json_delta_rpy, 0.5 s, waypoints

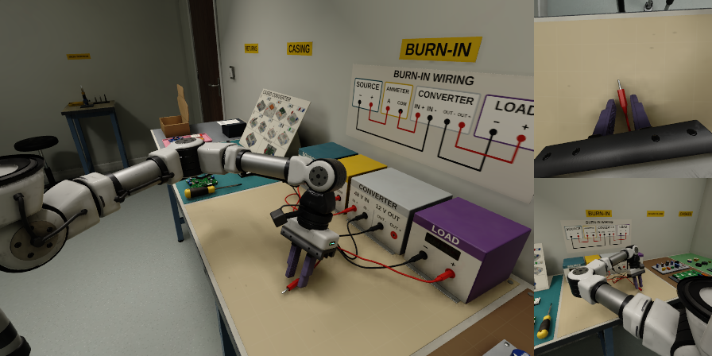R 635 -241 23, -33 0 -94, 3 100 -1, 26. Base. Camera 307 -539 466, 58 69 -43, 76 -65 -2

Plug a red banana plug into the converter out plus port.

{"arm": {"position": {"x": -5.7, "y": 0.1, "z": -11.6}, "rotation": {"roll": 0.0, "pitch": 0.3, "yaw": 0.0}}}
